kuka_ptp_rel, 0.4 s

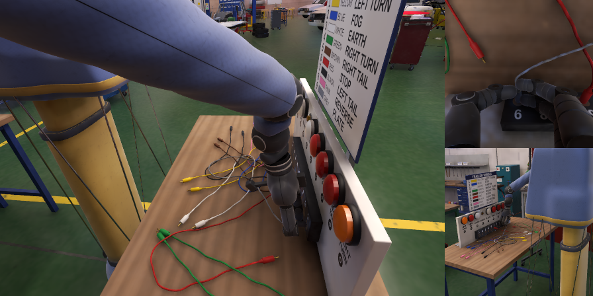R joints 86 55 -119 109 -51 -24 52, 712 -372 48, 27 -2 -96, 7 100 0, 0, tips 0 -15 160, 15 3 159, -15 13 161. Torso joints 895. Base. Camera 625 -798 538, -16 83 -53, 99 16 -6

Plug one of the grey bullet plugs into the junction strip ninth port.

PTP_REL {A1 -0.14, A2 -0.46, A3 0.25, A4 -0.97, A5 0.01, A6 0.52, A7 -0.30}
GRIP(0.0)
